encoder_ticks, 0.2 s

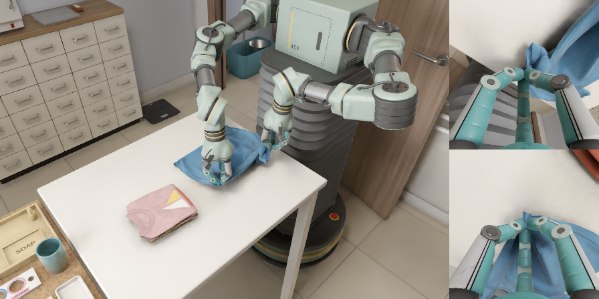R joints 88 -5 -106 53 -100 79 -56, 581 99 892, 2 17 -98, 0 -98 -17, 2, tips 0 -5 147, 8 7 147, -8 6 147. L joints 92 39 -103 128 109 -86 -79, 378 119 930, -1 -14 -99, 97 -24 3, 0, tips 0 8 147, 7 -4 148, -7 -5 148. Torso joints 391. Base. Camera 1070 662 1642, -51 -57 -65, -74 67 0
3045,1992,844,2657,905,2944,1412,2,0,-5,147,8,7,147,-8,6,147,3093,2490,879,3509,3285,1074,1144,0,0,8,147,7,-4,148,-7,-5,148,391,0,0,2048

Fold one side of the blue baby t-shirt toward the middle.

3045,1994,843,2661,904,2944,1415,33,0,22,128,-23,-13,120,22,-12,120,3094,2488,879,3508,3286,1074,1145,37,0,-20,129,-25,15,119,27,16,118,391,0,0,2048
